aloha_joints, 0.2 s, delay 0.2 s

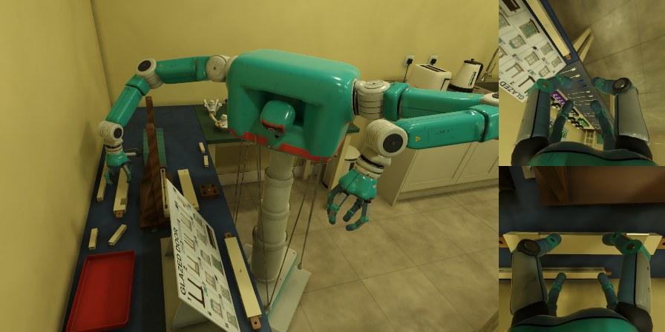R joints 16 80 -48 85 83 -57 10, 327 -581 834, -1 0 -100, 100 -4 -1, 80, tips 0 -47 123, 46 0 123, 0 47 123, -47 0 123. L joints 80 88 -77 129 88 -63 32, 410 301 1108, 29 -15 -95, -83 45 -33, 42, tips 0 27 123, 27 0 123, 0 -28 123, -28 0 123. Torso joints 555. Base. Camera 992 320 1585, -76 -35 -55, -46 88 7
[1.393, 1.540, -1.352, 2.246, 1.540, -1.105, 0.555, 0.33, 0.000, 0.027, 0.123, 0.027, 0.000, 0.123, 0.000, -0.028, 0.123, -0.028, 0.000, 0.123, 0.278, 1.400, -0.845, 1.488, 1.440, -0.993, 0.169, 0.64, 0.000, -0.047, 0.123, 0.046, 0.000, 0.123, 0.000, 0.047, 0.123, -0.047, 0.000, 0.123, 0.555, 0.000, 0.000, 0.000]

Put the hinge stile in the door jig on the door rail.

[1.393, 1.540, -1.352, 2.246, 1.540, -1.105, 0.556, 0.33, 0.000, 0.028, 0.123, 0.028, 0.000, 0.123, 0.000, -0.028, 0.123, -0.029, 0.000, 0.123, 0.276, 1.380, -0.852, 1.472, 1.425, -0.982, 0.168, 0.64, 0.000, -0.047, 0.123, 0.046, 0.000, 0.123, 0.000, 0.047, 0.123, -0.048, 0.000, 0.123, 0.555, 0.000, 0.000, 0.000]
